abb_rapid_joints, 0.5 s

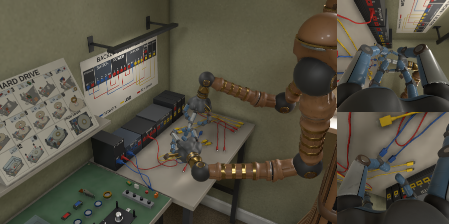R joints 41 24 -61 100 17 -100 17, 681 -184 63, 20 0 -98, 97 13 20, 26, tips 0 -23 163, 146 0 158, 0 23 163, -143 0 160. L joints 69 -23 -44 102 76 -68 129, 637 66 135, 74 -67 0, 47 52 71, 43, tips 0 31 179, 31 0 179, 0 -31 179, -31 0 179. Torso joints 456. Base. Camera -10 1230 1011, 45 -74 -49, -85 -52 0
T_ROB_R: MoveAbsJ [40.8,23.9,-61.0,99.9,16.6,-99.9,17.1], vmax, fine, tool0;
T_ROB_R: g_MoveTo 25.8;
T_ROB_R: Set_thumb [0.0,-22.9,162.8];
T_ROB_R: Set_index [145.6,0.1,157.8];
T_ROB_R: Set_middle [0.1,22.5,162.7];
T_ROB_R: Set_ring [-143.3,-0.1,160.0];
T_ROB_L: MoveAbsJ [69.1,-23.4,-44.3,102.0,76.2,-68.2,129.3], vmax, fine, tool0;
T_ROB_L: g_MoveTo 42.8;
T_ROB_L: Set_thumb [0.0,31.2,178.9];
T_ROB_L: Set_index [31.4,-0.3,178.8];
T_ROB_L: Set_middle [0.1,-31.2,178.9];
T_ROB_L: Set_ring [-31.3,-0.3,179.0];
Set_torso [456.3];
Set_base [0.0,0.0,0.0];

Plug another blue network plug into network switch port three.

T_ROB_R: MoveAbsJ [39.6,24.7,-59.8,97.3,19.0,-99.8,17.2], vmax, fine, tool0;
T_ROB_R: g_MoveTo 26.2;
T_ROB_R: Set_thumb [0.0,-23.1,162.9];
T_ROB_R: Set_index [146.1,0.1,157.8];
T_ROB_R: Set_middle [0.1,23.2,162.5];
T_ROB_R: Set_ring [-147.0,0.0,156.4];
T_ROB_L: MoveAbsJ [69.2,-23.1,-44.6,101.8,76.3,-68.3,129.4], vmax, fine, tool0;
T_ROB_L: Set_middle [0.1,-31.1,179.0];
T_ROB_L: Set_ring [-31.4,-0.3,178.9];
Set_base [0.2,0.0,0.0];
